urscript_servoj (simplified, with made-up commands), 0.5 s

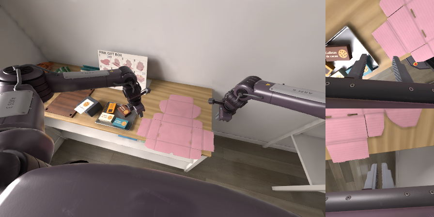R joints 94 41 -119 90 -58 -5 51, 544 -229 1034, 17 -1 -99, 98 -3 17, 8. L joints 82 49 -103 97 -70 -12 95, 485 243 1022, 8 3 -100, -67 -74 -8, 51. Torso joints 931. Base. Head 12 55. Camera 128 15 1631, 56 12 -82, 21 -98 0
right: servoj([1.6424, 0.7177, -2.0687, 1.5789, -1.0092, -0.0862, 0.8892])
right: rq_move(237)
left: servoj([1.4290, 0.8497, -1.7941, 1.6891, -1.2229, -0.2153, 1.6546])
left: rq_move(136)
set_torso([0.931])
set_base([0.000, 0.000, 0.0000])
set_head([0.2096, 0.9588])

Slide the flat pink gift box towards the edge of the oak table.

right: servoj([1.6443, 0.7186, -2.0681, 1.5801, -1.0114, -0.0851, 0.8894])
right: rq_move(254)
left: servoj([1.4825, 0.7594, -1.8460, 1.6168, -1.1744, -0.1914, 1.2993])
left: rq_move(187)
set_base([0.000, 0.000, -0.0001])
